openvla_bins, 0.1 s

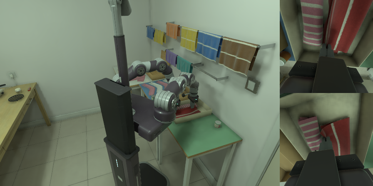R 474 124 1484, 8 86 51, 24 48 -84, 2. L 306 162 1449, 7 86 50, 25 47 -85, 5. Base. Camera 927, -6 -86 -50

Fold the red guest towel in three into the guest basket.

128 128 128 128 128 128 6 128 128 128 128 128 128 48 128 128 128
